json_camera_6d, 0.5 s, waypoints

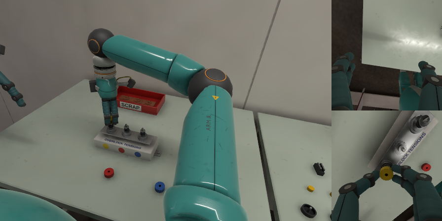R -180 24 631, -8 84 54, 37 53 -76, 22, tips 0 -22 146, 12 18 147, -12 18 146. L -475 -34 548, -6 84 55, 99 14 -9, 126, tips 0 75 145, 12 -74 147, -12 -74 147. Base. Camera 482, 6 -83 -55
{"right": {"position": [-0.180, 0.024, 0.631], "rotation": [0.925, -0.145, 0.351, 0.373, 0.531, -0.761], "gripper": 0.022, "thumb": [0.000, -0.022, 0.146], "index": [0.012, 0.018, 0.147], "middle": [-0.012, 0.018, 0.146]}, "left": {"position": [-0.475, -0.034, 0.548], "rotation": [0.150, -0.533, 0.833, 0.987, 0.136, -0.092], "gripper": 0.126, "thumb": [0.000, 0.075, 0.145], "index": [0.012, -0.074, 0.147], "middle": [-0.012, -0.074, 0.147]}, "base": [0.000, 0.000, 0.000]}

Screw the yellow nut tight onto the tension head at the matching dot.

{"right": {"position": [-0.180, 0.024, 0.631], "rotation": [0.783, 0.390, -0.485, -0.617, 0.389, -0.684], "gripper": 0.004, "thumb": [0.000, -0.009, 0.141], "index": [0.012, 0.010, 0.144], "middle": [-0.012, 0.011, 0.143]}, "left": {"position": [-0.474, -0.034, 0.548], "rotation": [0.150, -0.533, 0.833, 0.987, 0.136, -0.091], "gripper": 0.126, "thumb": [0.000, 0.075, 0.145], "index": [0.012, -0.074, 0.147], "middle": [-0.012, -0.074, 0.147]}, "base": [0.000, 0.000, 0.000]}
